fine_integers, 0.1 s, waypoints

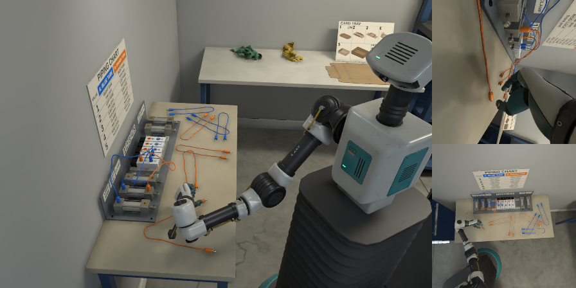R 425 -363 905, -75 -26 -60, 32 -95 0, 14, tips 15 26 124, 15 67 125, 6 43 74, -10 40 66, -22 39 59. Base. Camera 762 455 1864, -36 -70 -61, -90 45 2
42494,-36252,90504,26511,4391,-13162,1355,1499,2642,12425,1541,6694,12530,584,4300,7395,-1014,4007,6580,-2157,3931,5913,0,0,0

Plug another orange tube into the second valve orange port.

41376,-36254,89504,26510,4434,-13162,1343,1512,2635,12433,1466,6709,12527,571,4317,7423,-1029,4020,6485,-2074,3935,5910,30,67,-3
